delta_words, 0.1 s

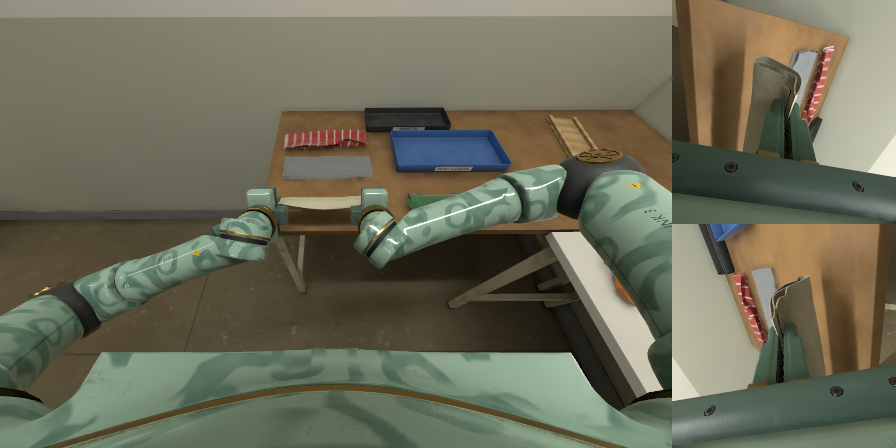R 77 437 339, 1 57 82, 2 82 -57, 3. L -148 438 338, -1 58 82, 0 -82 58, 4. Base. Head 0 58. Camera 546, 0 85 53, 100 0 0

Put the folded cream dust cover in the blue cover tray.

R right 6 up 22 away 14 tipnear 4 close 3 L right 5 up 22 away 13 tipnear 4 close 1 B500500500 E500500
